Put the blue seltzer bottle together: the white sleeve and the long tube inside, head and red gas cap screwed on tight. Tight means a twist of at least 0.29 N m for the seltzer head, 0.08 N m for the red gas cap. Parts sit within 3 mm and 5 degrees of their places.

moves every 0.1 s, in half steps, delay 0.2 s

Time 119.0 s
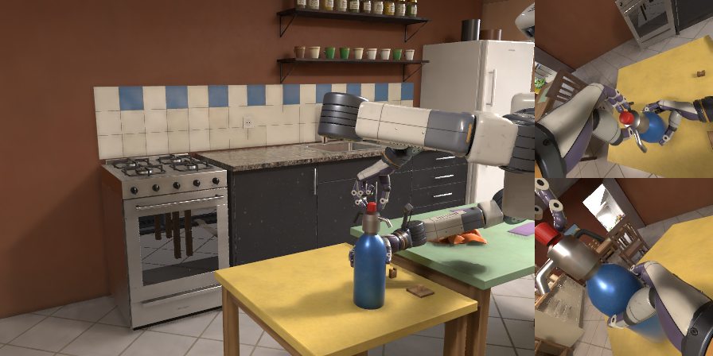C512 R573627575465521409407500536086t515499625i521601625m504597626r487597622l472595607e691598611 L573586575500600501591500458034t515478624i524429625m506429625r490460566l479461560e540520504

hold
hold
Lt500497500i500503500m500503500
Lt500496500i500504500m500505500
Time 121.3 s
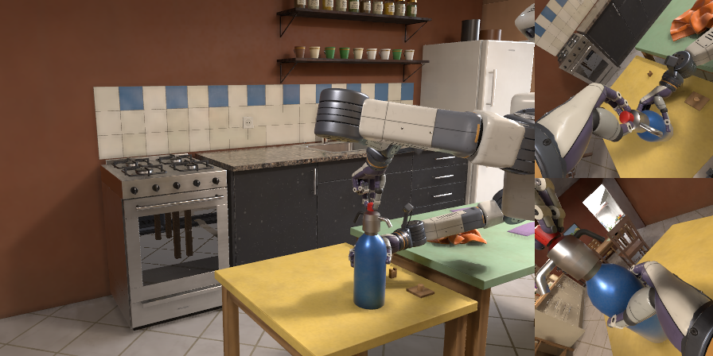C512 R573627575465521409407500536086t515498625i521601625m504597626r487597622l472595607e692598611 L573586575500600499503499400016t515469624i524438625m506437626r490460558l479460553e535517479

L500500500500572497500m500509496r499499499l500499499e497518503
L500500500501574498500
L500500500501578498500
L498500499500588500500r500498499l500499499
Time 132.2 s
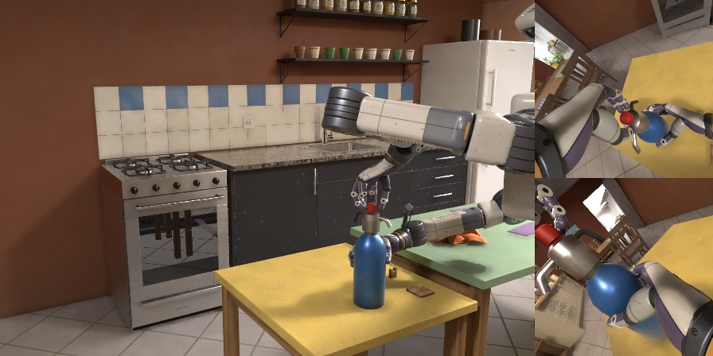C512 R573627575465521409407500536086t515499625i521603625m504598626r487598622l472595607e692598611 L572587575500600500594500466034t515478624i524429626m507428626r490460566l479461560e542517507

hold
Lt500495500i500506500m500506500
Lt500495500i500506500m500506500
Lt500496500i500506500m500506500
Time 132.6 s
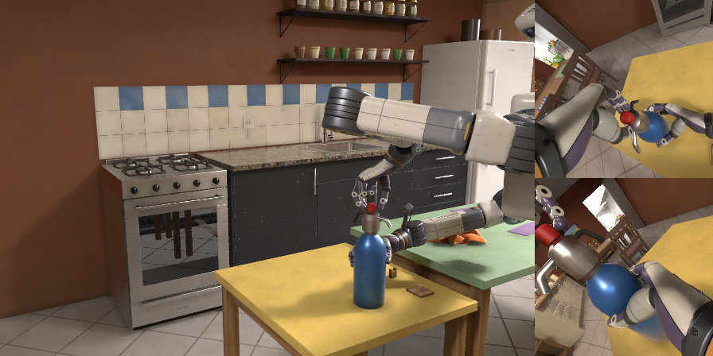C512 R573627575465521409407500536086t515499625i521603625m504598626r487598622l472595607e692598611 L572587575500600499594500466025t515474624i524434626m507434626r490460566l479461560e542517507

Lt500496500i500506500m500503500
Lt500498499i500502499m500502499
Lt501491497i499504498m499505497r500500498l500500498
L500502500500512500500t501484495i498507497m499508496r500500497l501500497e500494494
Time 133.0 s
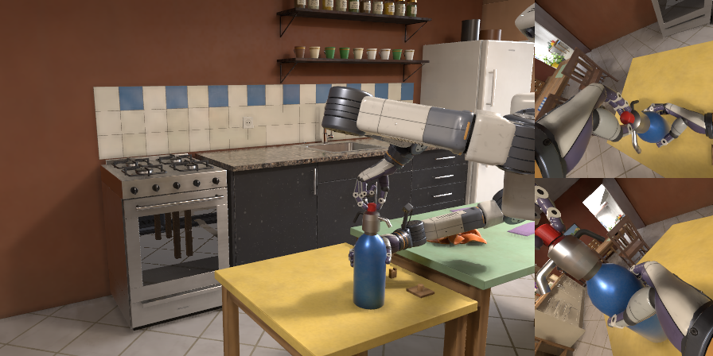C512 R573627575465521409407500536086t515499625i521603625m504598626r487598622l472595607e692598611 L572587575500600499594500466019t515472625i524438626m507437626r490460566l479461560e542517507

L500502500500552500500t501483495i498509497m499509496
L500500500500590500500r500500497l501499497e473490418
L500500497500608497500r500500497
L501500498501612498500l500500498e477498401
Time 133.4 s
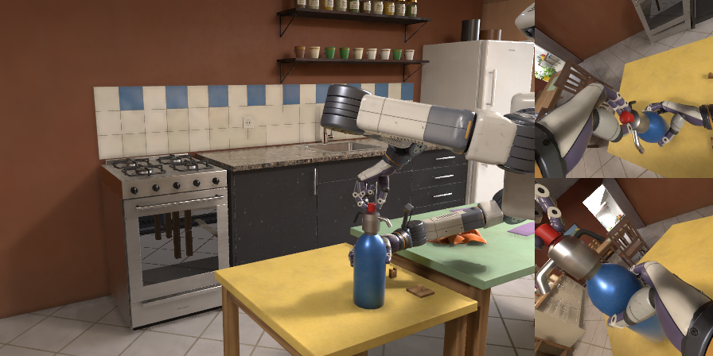C512 R573627575465521409407500536086t515499625i521603625m504598626r487598622l472595607e691598611 L572587575500600499579499439016t515470624i523439625m506438625r490460563l479460557e540516499

L500500500501604498500r500500497l500500498
L503500500501596498500e494484439
L501500498500586497500r500499497l500499498
L500500500501576498500
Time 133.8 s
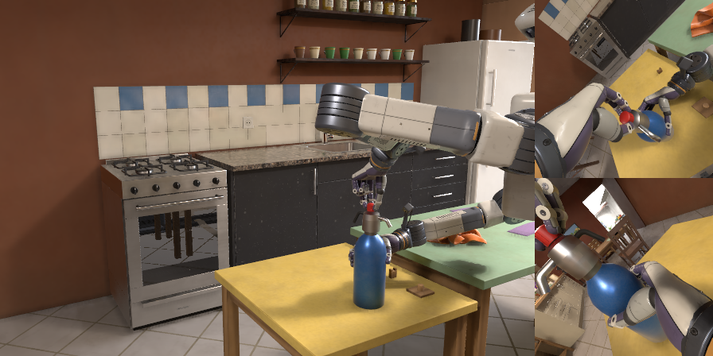C512 R573627575465521409407500536086t515499625i521603625m504598626r487598622l472595607e692598611 L572587575500600498519498402016t515470624i523439625m506438625r490460559l479460554e536514483

L500500500501570498500r500499498l500499498
L500500500501570498500e498506496
L500500500501568498500
L500500500501568498500t500484495r499499499l500499499
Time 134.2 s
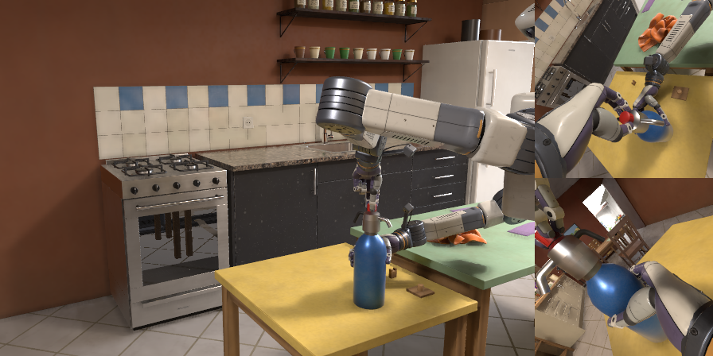C512 R573627575465521409407500536086t515499625i521603625m504598626r487598622l472595607e692598611 L572587575500600499469499405016t515470624i523439625m506438625r491459557l478459552e536513480

L500500500500572500500
L500500500498588499500e498552538
L500500500498600499500
L500500500500610497500
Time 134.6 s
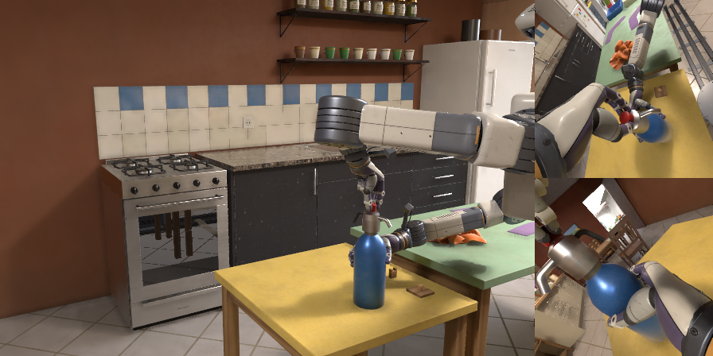C512 R573627575465521409407500536086t515499625i521603625m504598626r487598622l472595607e692598611 L572587575499600499427499431016t515470624i523439625m506438625r490458556l478458551e535523483

L500500500501612498500e517530587
L500500500501614498500
L500500500500614500500e535502600
L500500500499614502500
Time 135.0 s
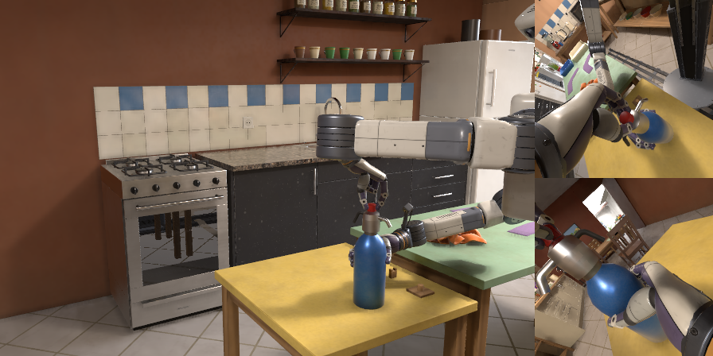C512 R573627575465521409407500536086t515499625i521603625m504598626r487598622l472595607e691597610 L572587575500600500400500500016t515470624i523439625m506438625r490458556l478458551e538530499

L500500500499602502500
L502500501499566502500
hold
hold
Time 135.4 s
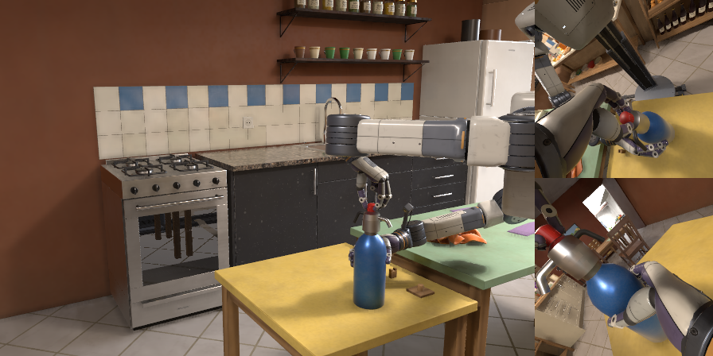C512 R573627575465521409407500536086t515499625i521603625m504598626r487598622l472595607e691597610 L572587575501600499421501561016t515470624i523440625m506438625r490458556l478458551e545531515

L498500499
Lt499484495i499507498m500506498r500499499
Lt500492498i500503499m500503499r500499500
Lt500501500i500499500m500499500r500501500
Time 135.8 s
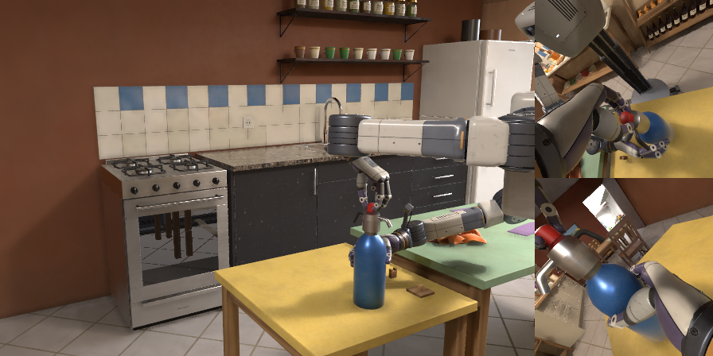C512 R573627575465521409407500536086t515499625i521603625m504598626r487598622l472595607e692597610 L572587575501600499422501563016t515470624i523440625m506438625r490458556l478458551e545531515

Re499500502 L500500500500472503500t500502500i500497500m500498500r500501500e490492481
L500500500500430503500t500504500i500495500m500496500
Re499502502 L498500499500398503500t500507500i500490500m500492500r500501502l500501502e463496420
L498500499500388500500t500507500r500501506
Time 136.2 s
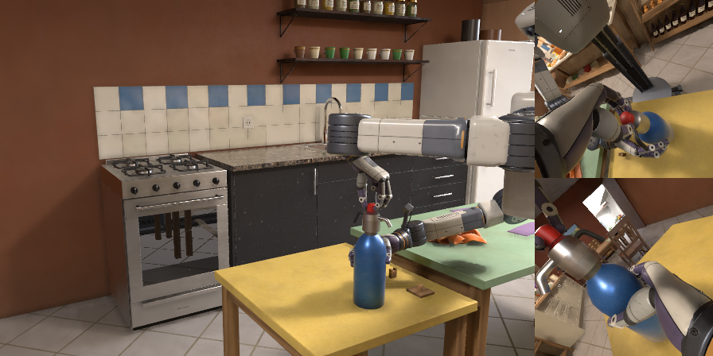C512 R573627575465521409407500536086t515499625i521603625m504598626r487598622l472595607e691597610 L573587575500600499411500546022t515474624i524437625m506436625r490458556l478458551e543530511

L498500499500384500500t500503500i500495500r500501505l501502505e466488399
L499500502502384501500l501503504
L499500502502384501500t500498500r500500502l501502505e481466406
L500498500502388501500t500499500m501499500r500500502l500501504
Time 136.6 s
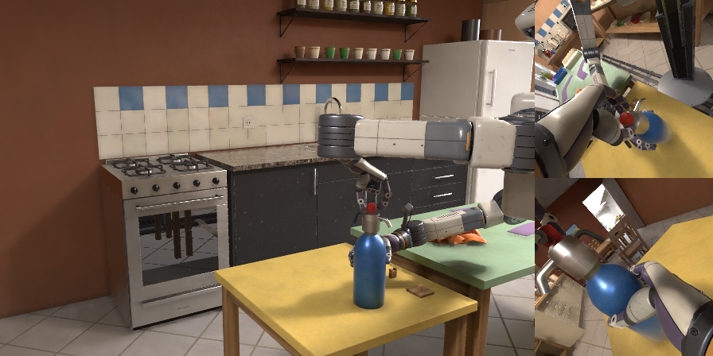C512 R573627575465521409407500536086t515499625i521603625m504598626r487598622l472595607e692598611 L572587575499600498404499471035t515479624i524429625m506429625r490460561l479460555e536528493

L500498500503398500500r500500502e499432441
L502498501503416500500r500500502
L502500501502428501500r500500502e513420488
L500500500502436501500r500500502
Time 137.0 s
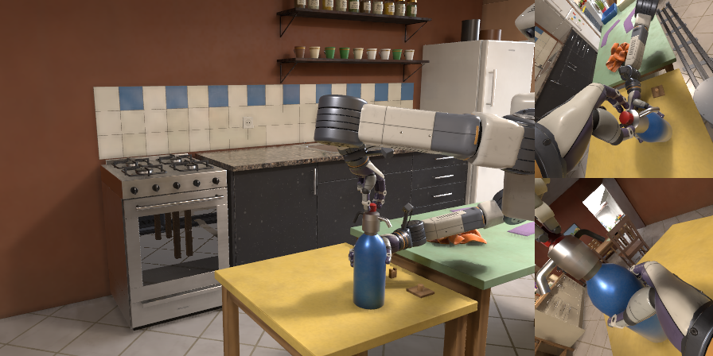C512 R573627575465521409407500536086t515499625i521603625m504598626r487598622l472595607e692598610 L572587575500600498445499417034t515478624i524429625m507428625r490460564l478461559e536517481

L500500500502438501500e515448505
L500500500500440500500e501490498
L500500500500440500500e491532498
L499500502500434500500e486552501
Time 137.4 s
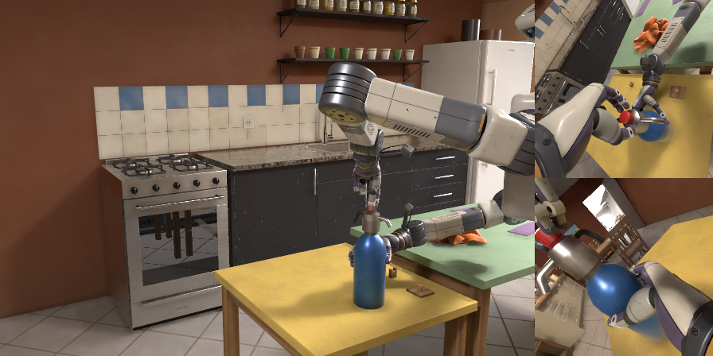C512 R573627575465521409407500536086t515499625i521603625m504598626r487598622l472595607e692598611 L573587575500600499484499401034t515478624i524429625m507428625r490460566l478461559e538507482

L497500503502422501500
L497498503502408501500
L500498503502398501500e511506573
L500500503499390502500
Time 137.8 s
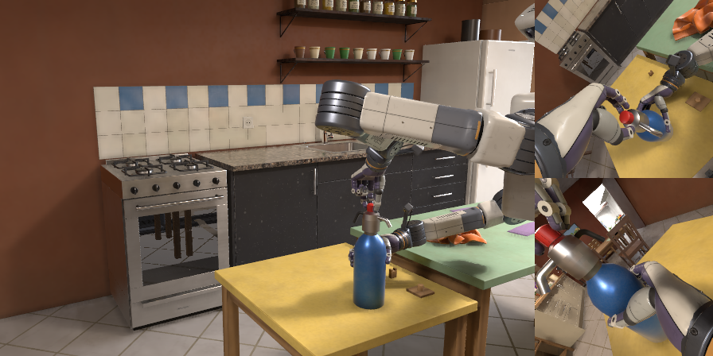C512 R573627575465521409407500536086t515499625i521603625m504598626r487598622l472595607e692598611 L572587575500600499536499407034t515478624i524429625m507428625r490460566l478461559e536515485

L499500502499386502500e530500608
L500502500499386502500
L500502500497418503500
hold
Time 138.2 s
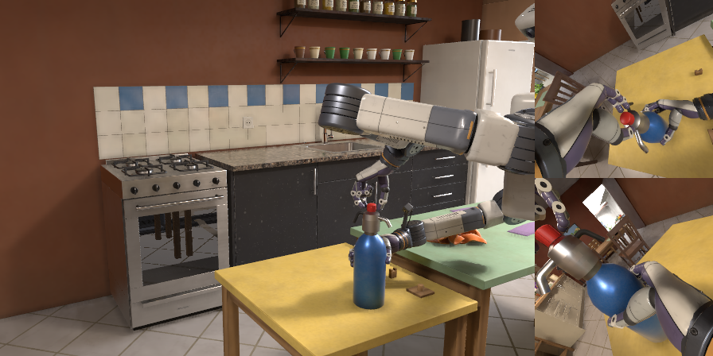C512 R573627575465521409407500536086t515499625i521603625m504598626r487598622l472595607e692598610 L572587575501600500590499457034t515478624i524429625m507428625r490460566l478461559e541516504

hold
L498500496500498500500
hold
L500500500500500500500
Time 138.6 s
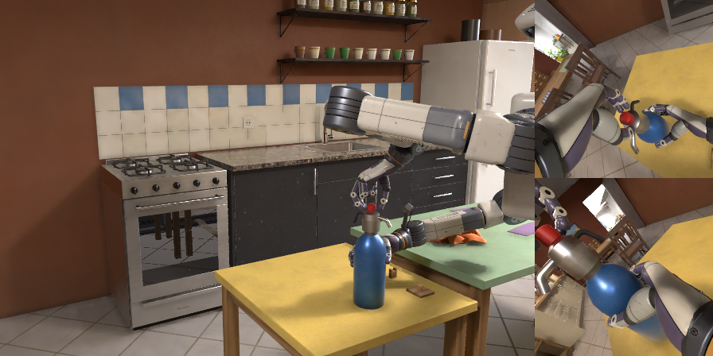C512 R573627575465521409407500536086t515499625i521603625m504598626r487598622l472595607e692598610 L572587575500600499596500472034t515478624i524429625m507428625r490460566l478461559e543517509

Lt500495500i500505500m500505500
hold
Lt500495500i500505500m500505500
Lt500496500i500505500m500505500
Lt500496500i500505500m500505500
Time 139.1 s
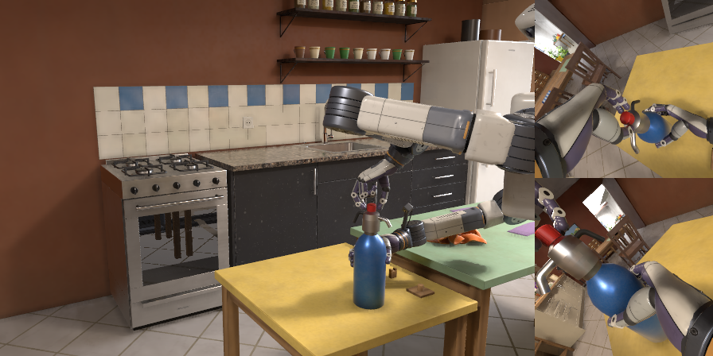C512 R573627575465521409407500536086t515499625i521603625m504598626r487598622l472595607e692598610 L572587575500600499596500473026t515474624i524433625m507433625r490460566l478461559e543517509

Lt500501500i500505500m500505500
Li500505500m500505500
Lt500497499i500501499m500501499
Lt501489497i499504498m499503498r500500499l501500499
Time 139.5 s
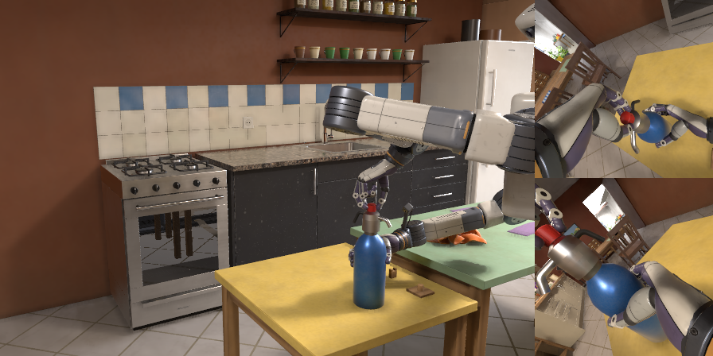C512 R573627575465521409407500536086t515499625i521603625m504598626r487598622l472595607e692598610 L572587575500600499596500473020t515473624i524438625m507438625r490460566l478461559e543517509

Lt501483496i498506498m499506497r500500497l501500497
Lt501482495i498509497m499508497
Lr500500497
L500500500500514500500r500500497l501499497e498490490
L500500500500552500500
L500500500501586498500r500500497
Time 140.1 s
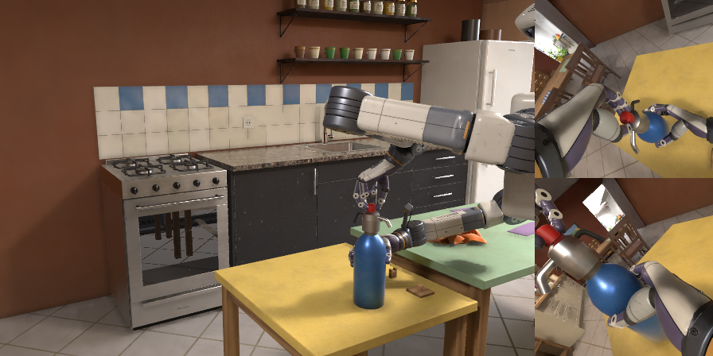C512 R573627575465521409407500536086t515499625i521603625m504598626r487598622l472595607e692598610 L572587575500600499596500472016t515470624i523438625m506439625r490460562l479461556e543516508

L500500500501602498500r500499497l500500498e469496404
L500500500501606498500
L502500501500606500500e483496413
L502500501501602498500r500499498l500499498
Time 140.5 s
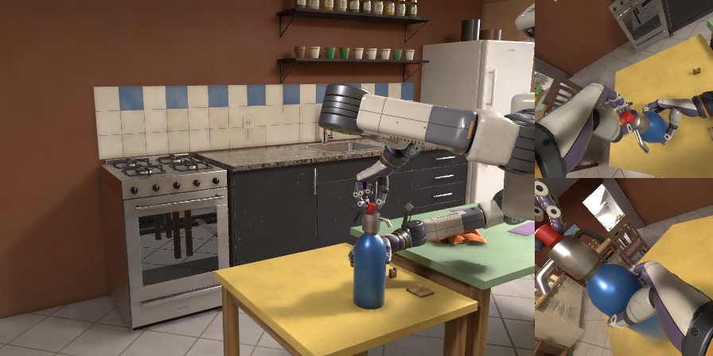C512 R573627575465521409407500536086t515499625i521603625m504598626r487598622l472595607e692598611 L572587575500600499566500425016t515470624i523439625m506439625r490460559l479460553e538515492

L503500500501592498500e498480451
L501500498501582498500
L502500501501574498500r499499499l500499499
L502500501501570498500
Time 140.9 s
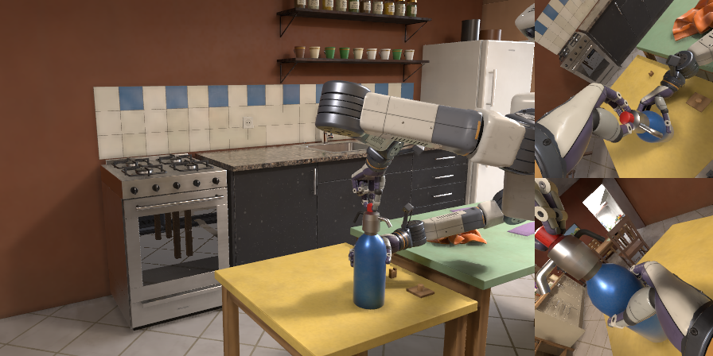C512 R573627575465521409407500536086t515499625i521603625m504598626r487598622l472595607e692598611 L572587575500600499506499400016t515470624i523439625m506439625r490459557l479459551e536512481

L502498501501566498500e491544492
L502500501501570498500e485586495
L500500500500580500500e488614508
L498500499500586500500
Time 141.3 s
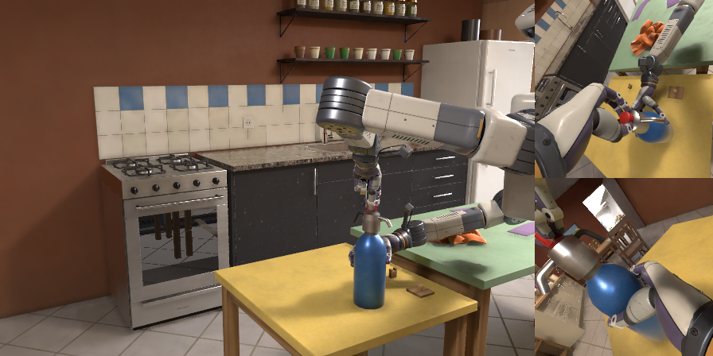C512 R573627575465521409407500536086t515499625i521603625m504598626r487598622l472595607e692598611 L573587575500600499460499408016t515471624i523439625m506439625r490458556l478459551e535520480

L501500498501588498500
L503500500501584498500
L503500500500572500500t497483495m501505498r500499500
L503500497499558502500
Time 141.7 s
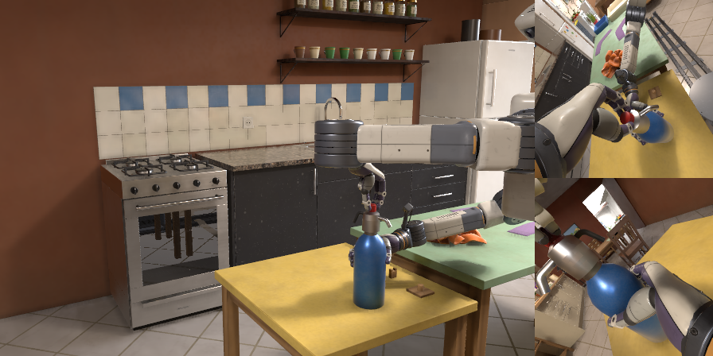C512 R573627575465521409407500536086t515499625i521603625m504598626r487598622l472595607e692598611 L572587575500600500416500445016t518471624i523439625m505440624r490458556l478459551e535534487

L503500497499534502500
Lt494483495
hold
L501500498
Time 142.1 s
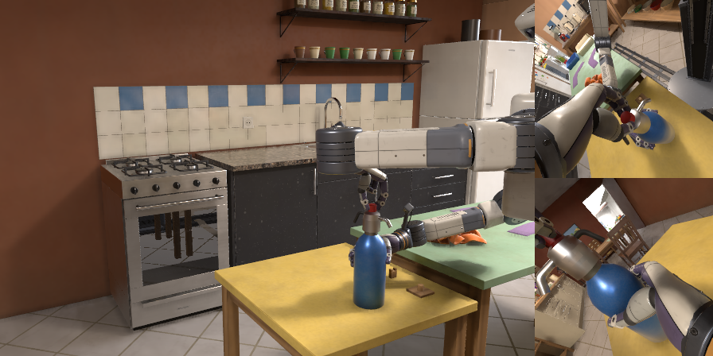C512 R573627575465521409407500536086t515499625i521602625m504598626r487598622l472595607e692598610 L573587575500600500403501475016t519471624i523439625m506441624r490457556l478459551e536536492

Lt492483494m500504498
L501500498499510502500
L501500498499522502500
L501500498499532502500t491484494
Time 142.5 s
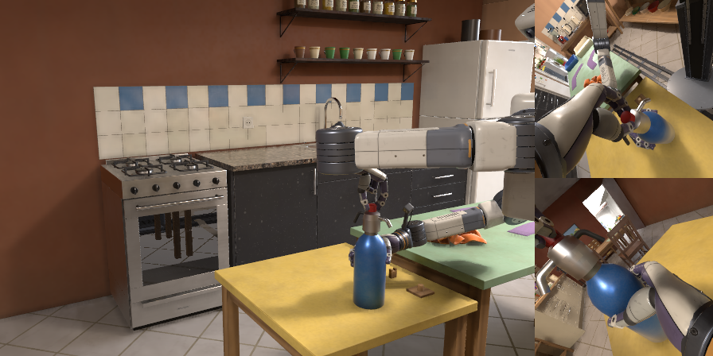C512 R573627575464521409407500536086t515499625i521602625m504598626r487598622l472595607e692598610 L573587575500600500403500477016t519470624i523439625m505441624r490457556l478459551e536536493

L501500498499536502500
L504500498499530502500
hold
L503498497497508500500
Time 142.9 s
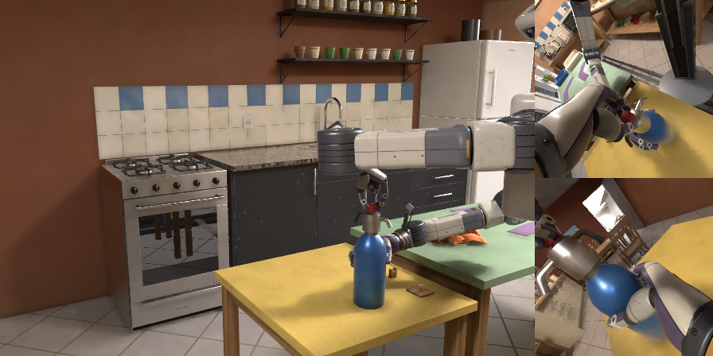C512 R573627575464521409407500537086t515499625i521602625m504598626r487598622l472595607e692598610 L573587575500600501400500497015t520470624i523438625m505442624r490457556l478459551e538537498

Lm501502499
hold
Rt500523501i501494502m500490501r500496501 L501500498t492488496i500507498m501501499
Rt500508501i500498501m500497500r500499500l500501500 Lt497496499i500502500m500501500
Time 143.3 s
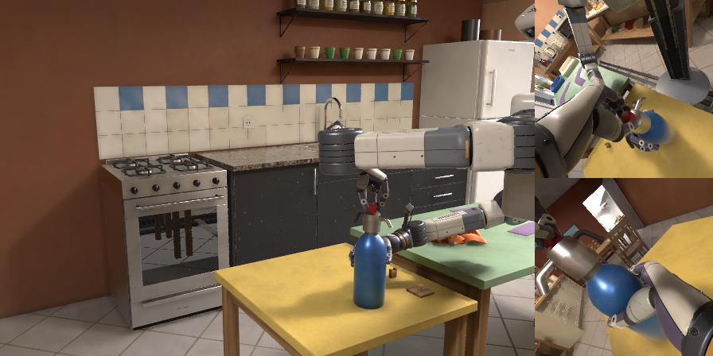C512 R573627575464521409407500537086t515499625i521602625m504598626r487598622l472595607e692598610 L573587575501600500400501499015t521470624i523438625m505442624r490457556l478459551e538537499

Rt500499500i500501500m500501500r500501500 Lt500501500i500499500m500499500
Rt500497500i499501500m500503500r500503500l500503499 L501500498499500502500t499503500i499497500m500496500
R500500506500496500500t500496500i499502499m500506500r500506500l500504498 L498496499t499505500i499495500m500494500e498488496
R507496522500498500500t500493499m500507500r500507500l500509495 L498474499t496516500i500484500m500483500r500502503l500501503
R516490543t501493498l500507496 L501448498502502501500t495516500m501482501r500503504
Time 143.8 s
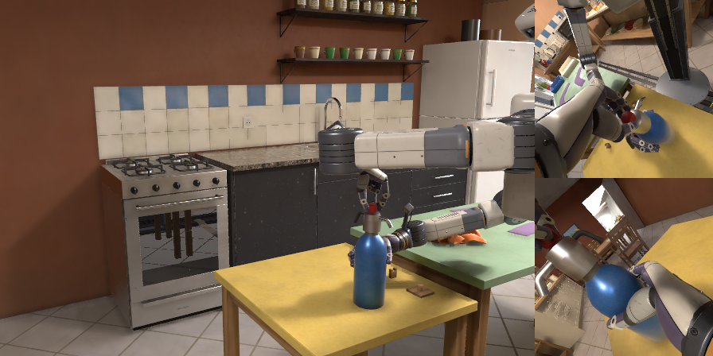C512 R573627575464521409407500536093t515494625i521605624m504600626r487600622l472597606e692598611 L573587575501600500400501499020t521473624i523436625m505440624r490457556l478459551e538537499

R524484561m500503499r500503499 L514422491t495509500r500502506l501502506
R527482569t500498499i501502499 L526414483l500501503e496456486
R529476576 L530422478
R530470582t500501500 L528442480t499499500r500500502l500500502
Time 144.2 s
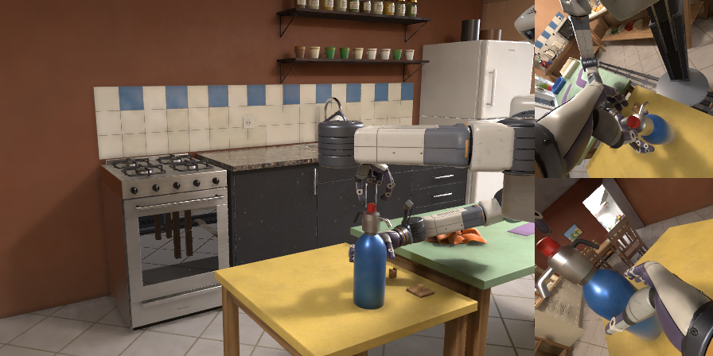C512 R576625584465521409407500536096t515487623i520603625m504606626r487606622l473601604e695596614 L574576574500600500400500500051t516487624i523421625m506422625r490460561l478460555e538530498

R526472573e519470527 L517470486r500500502
R520476557 Lr500500502
R511488530 Lr500500502l501500502
R504496511 Lr500500502
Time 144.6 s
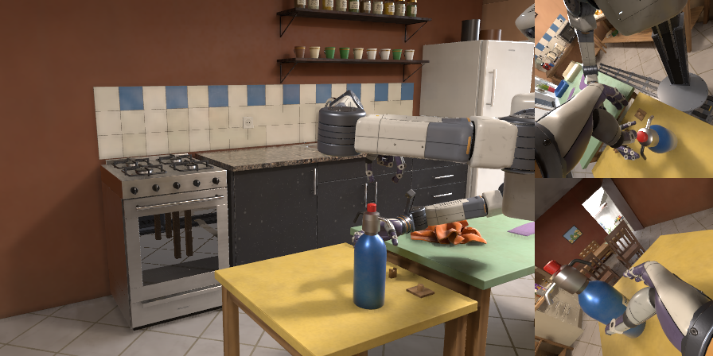C512 R582619599465521409407500536096t515488623i521601626m504606625r487607621l473601604e699590619 L579566570500600500400500500050t515486624i523421625m506421625r490460564l478461558e537526496

hold
hold
hold
R500500500
hold
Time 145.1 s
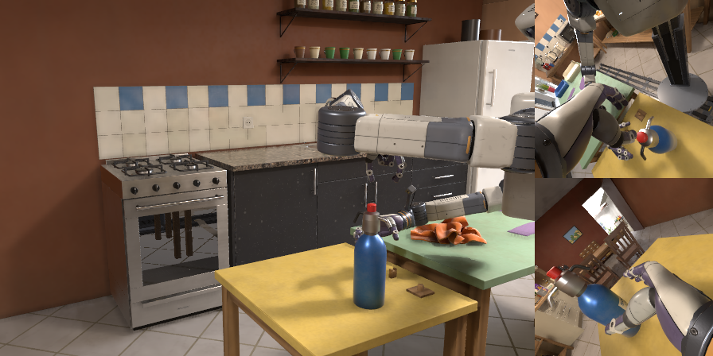C512 R583618601465521409407500536096t515488623i521601626m504606625r487607621l473601604e699589619 L579566570500600500400500500050t515486624i523421625m506421625r490460566l479461559e537526496

hold
L500498500
hold
hold
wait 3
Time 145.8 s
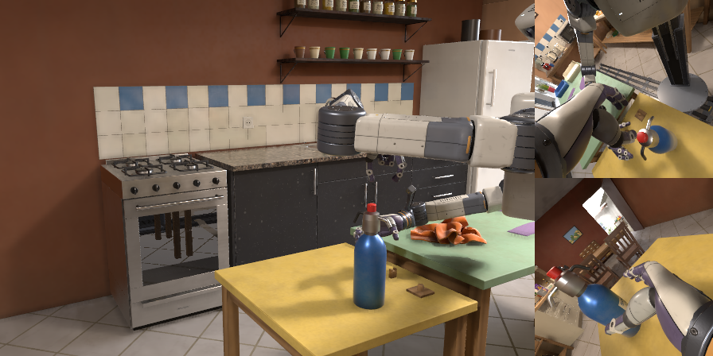C512 R583618601465521409407500536096t515488623i521601626m504606625r487607621l473602604e699589619 L579566570500600500400500500050t515486624i523421625m506421625r490460566l479461559e537526496

hold
hold
hold
hold
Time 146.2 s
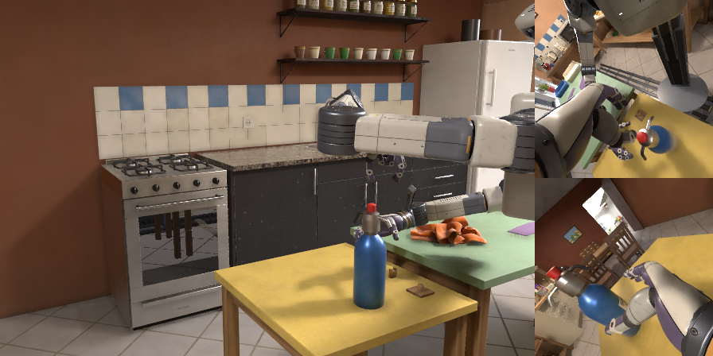C512 R583618601465521409407500536096t515488623i521601626m504606625r487607621l472602604e699589619 L579566570500600500400500500050t515486624i523421625m506421625r490460566l479461559e537526496

hold
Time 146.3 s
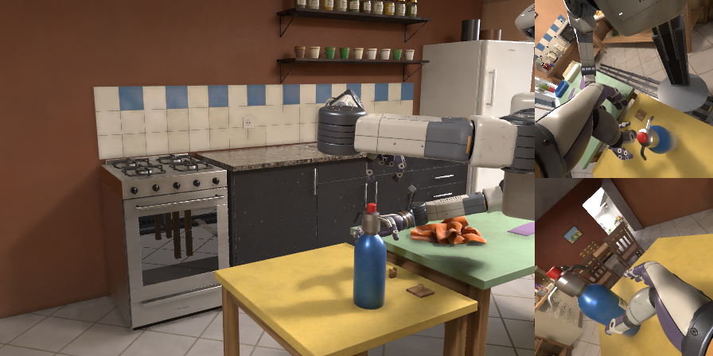C512 R583618601465521409407500536096t515488623i521601626m504606625r487607621l472602604e699589619 L579566570500600500400500500050t515486624i523421625m506421625r490460566l479461559e537526496

hold
hold
hold
hold
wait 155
done
